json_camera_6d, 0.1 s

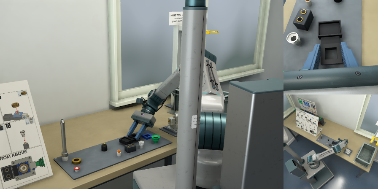R -38 193 1388, -49 79 -36, -76 -19 62, 39. Base. Camera 610, 1 -96 -29
{"arm": {"position": [-0.038, 0.193, 1.388], "rotation": [-0.427, -0.577, -0.696, -0.758, -0.191, 0.624], "gripper": 0.039}, "base": [0.000, 0.000, 0.000]}

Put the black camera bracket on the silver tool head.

{"arm": {"position": [-0.034, 0.164, 1.381], "rotation": [-0.408, -0.542, -0.735, -0.780, -0.212, 0.589], "gripper": 0.000}, "base": [0.000, 0.000, 0.000]}
